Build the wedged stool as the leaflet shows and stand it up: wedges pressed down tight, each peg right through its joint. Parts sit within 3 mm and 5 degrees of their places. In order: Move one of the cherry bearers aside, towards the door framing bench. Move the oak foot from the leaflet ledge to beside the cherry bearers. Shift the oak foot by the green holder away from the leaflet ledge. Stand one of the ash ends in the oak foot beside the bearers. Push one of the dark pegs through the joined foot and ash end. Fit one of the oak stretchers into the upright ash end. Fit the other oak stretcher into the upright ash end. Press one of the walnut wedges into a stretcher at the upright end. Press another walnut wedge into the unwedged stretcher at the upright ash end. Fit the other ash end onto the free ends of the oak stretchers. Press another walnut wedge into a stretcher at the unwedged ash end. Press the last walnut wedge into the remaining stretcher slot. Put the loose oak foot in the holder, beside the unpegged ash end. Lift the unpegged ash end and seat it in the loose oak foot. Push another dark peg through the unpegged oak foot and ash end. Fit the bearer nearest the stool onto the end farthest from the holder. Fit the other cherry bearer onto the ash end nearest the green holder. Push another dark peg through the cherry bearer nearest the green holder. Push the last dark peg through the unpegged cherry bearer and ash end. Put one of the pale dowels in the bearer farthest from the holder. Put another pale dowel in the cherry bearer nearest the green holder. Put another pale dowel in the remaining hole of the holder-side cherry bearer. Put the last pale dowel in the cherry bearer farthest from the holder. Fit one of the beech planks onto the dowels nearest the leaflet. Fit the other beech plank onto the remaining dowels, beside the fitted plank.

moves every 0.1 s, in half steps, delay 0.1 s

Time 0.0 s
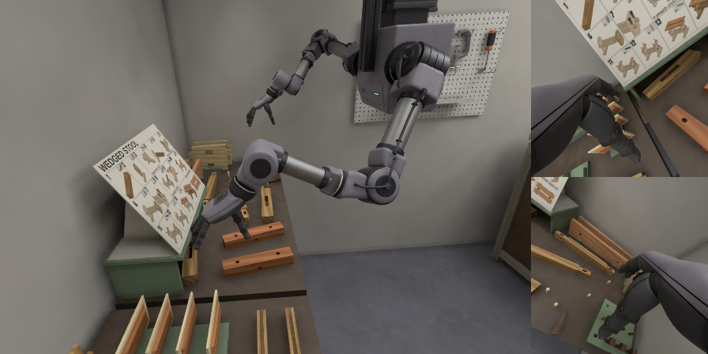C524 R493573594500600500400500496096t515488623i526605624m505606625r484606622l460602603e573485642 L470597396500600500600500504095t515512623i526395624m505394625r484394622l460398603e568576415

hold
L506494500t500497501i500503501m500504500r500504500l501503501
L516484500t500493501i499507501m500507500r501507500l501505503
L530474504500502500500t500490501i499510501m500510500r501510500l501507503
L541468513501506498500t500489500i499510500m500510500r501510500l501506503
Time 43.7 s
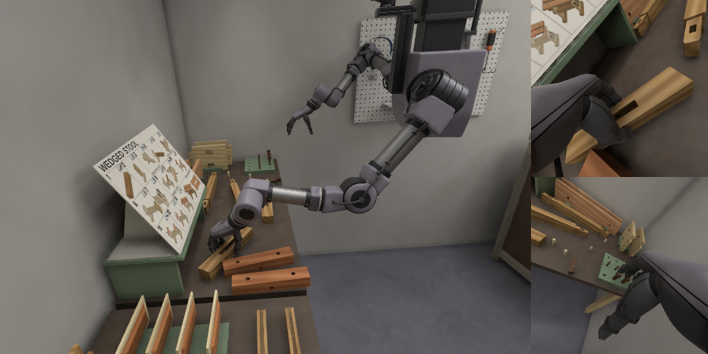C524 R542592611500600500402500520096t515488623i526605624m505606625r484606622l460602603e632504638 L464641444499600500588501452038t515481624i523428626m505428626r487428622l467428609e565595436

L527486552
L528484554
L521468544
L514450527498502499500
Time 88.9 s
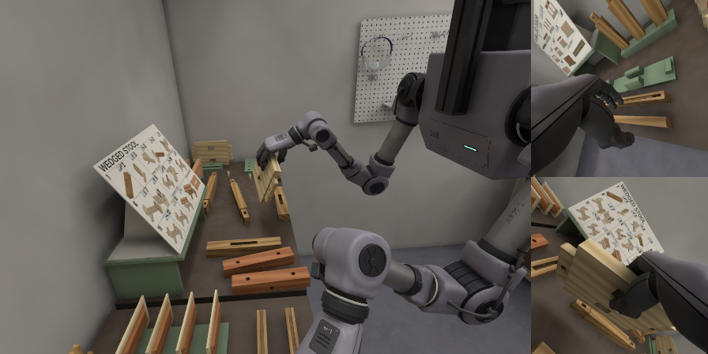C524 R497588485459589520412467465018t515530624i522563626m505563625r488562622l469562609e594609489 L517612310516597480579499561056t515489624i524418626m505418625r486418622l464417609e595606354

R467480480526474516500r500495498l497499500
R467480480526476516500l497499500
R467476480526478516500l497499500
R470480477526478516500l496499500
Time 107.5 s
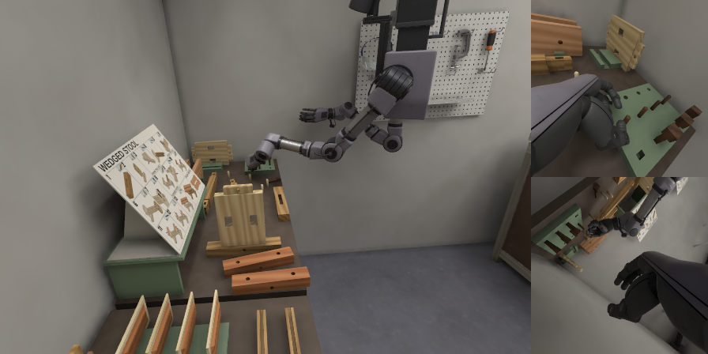C524 R552581657412494547452504412036t515521624i523573626m505573625r487573622l467573609e667613616 L485635615527565571596487475010t516472608i522435609m505457575r489460566l473462560e572595546

L507516516
L504510511
L502504504
hold
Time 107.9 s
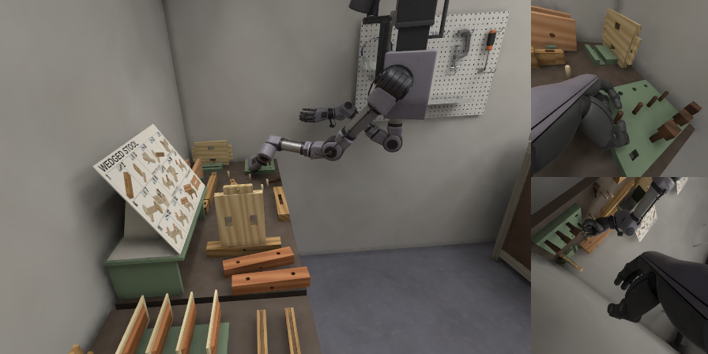C524 R552581657412494547452504412036t515521624i523573626m505573625r487573622l467573609e668613616 L486638618527565571596487475010t516472608i522435609m505457575r489460566l473462560e572595548

hold
L500502500
hold
L500500500t500497500i500503500
Lt500495500i500505500
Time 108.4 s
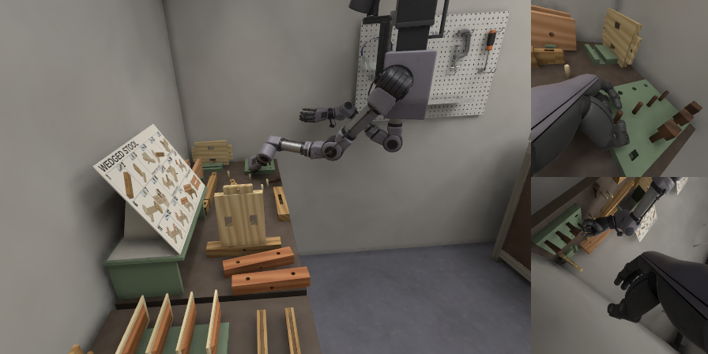C524 R552581657412494547452504412036t515521624i523573626m505573625r487573622l467573609e667613616 L486638618527565571596487476010t516472608i522435609m505457575r489460566l473462560e572595548

hold
Lt500497500i500505500
Li500505500
Lt500498500i500505500
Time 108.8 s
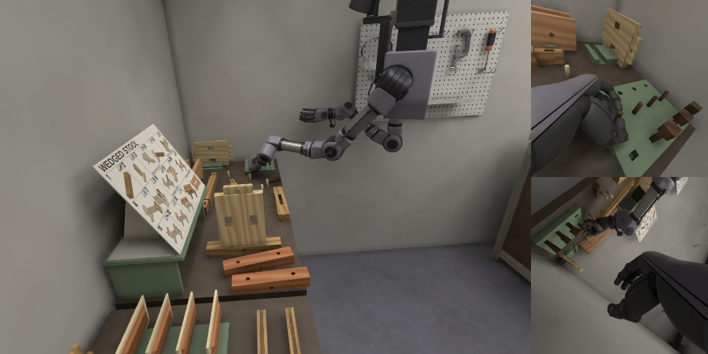C524 R552581657412494547452504412036t515521624i523573626m505573625r487573622l467573609e667613616 L486638618527565571596487476002t516467608i522442609m505457575r489460566l473462560e572595548

Lt500497500i500505500
Lt500501500i500501500
Lt500498498i500502498m500500498r500500499l500500499
Lt501496497i500504497m500500497r500500497l500500497
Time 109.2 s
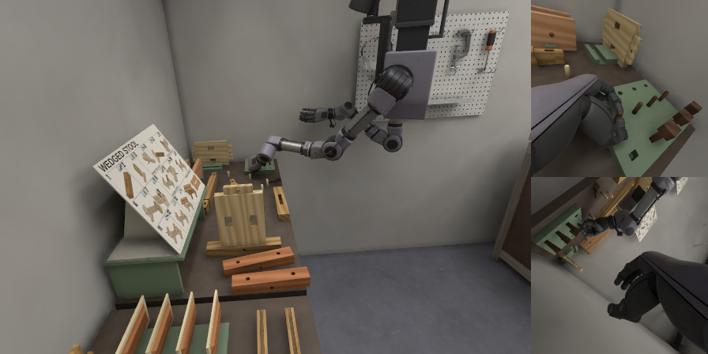C524 R552581657412494547452504412036t515521624i523573626m505573625r487573622l467573609e667613616 L486638618527565571596487476001t515467609i522445610m505457575r489460566l473462560e572595548

Lm500500497
Lt501495499i500504498m500500497r500500497l500500497
Lm500500497r500500497l500500498
Lm500500497r500500497l500500498
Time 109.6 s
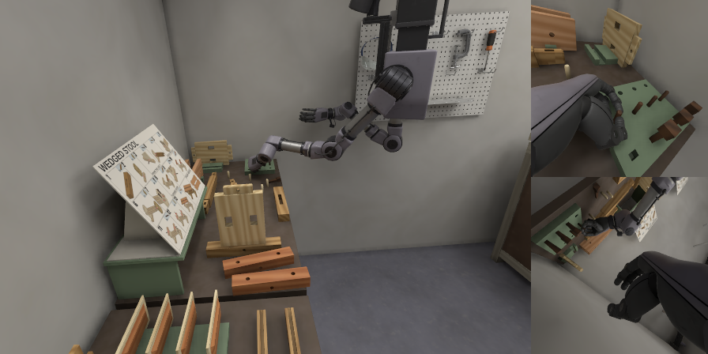C524 R552581657412494547452504412036t515521624i523573626m505573625r487573622l467573609e667613616 L486638618527565571596487476000t516465608i522446609m505456571r489460562l473462556e572595548

Li500504498m500500497r500500497l500500498
R498506499 L500494500
R497518497500498500500 L500486500m500500497r500499497l500499498
R493540496502496501500 L500474500
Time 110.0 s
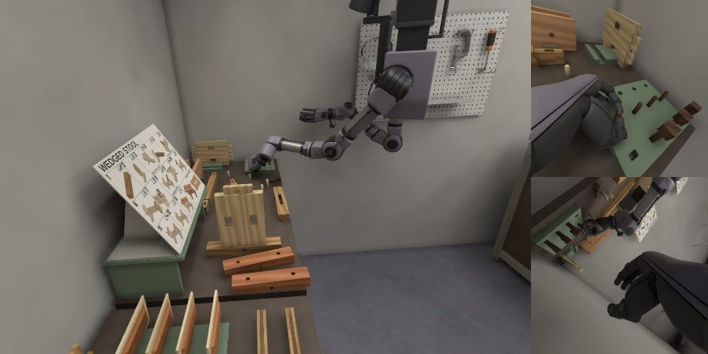C524 R552582656412494547453504412036t515521624i523573626m505573625r487573622l467573609e668613616 L486637618527565571596487476000t516465608i522446609m505456567r489460559l473462554e573595548

R488566495502496501500 L500456500m500500497l500499498
R491586495502496501500 L500450487494500500500r500499499
R497596497 L500452469489500501500
R503598503498500499500 L502460444483498501500m500499498r500499499l500499499
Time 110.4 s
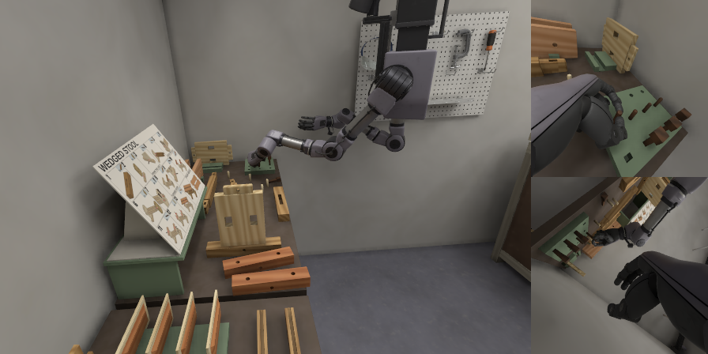C524 R550597655411493545455505411036t515521624i523573626m505573625r487573622l467573609e674613617 L486628616526568569596487476000t515465608i522446609m505456564r488459557l473461552e574596548

R509596505498504499500 L503470419477498502500
R510576506498506499500 L506478403473496501500
R510554503 L509478398473494501500
R506530502500502497500 L509478398470494501500
